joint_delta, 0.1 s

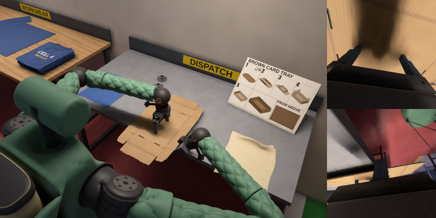R joints 61 65 -72 130 93 -61 -33, 564 -170 11, -2 57 -82, -100 -3 0, 0. L joints 80 30 -86 112 81 -92 -8, 670 -7 16, 0 0 -100, 100 2 0, 110. Torso joints 550. Base. Camera -215 -585 1054, 64 41 -65, 55 -83 2

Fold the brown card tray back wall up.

R509495507504507493512500 L498500498499497502501501 B500500500
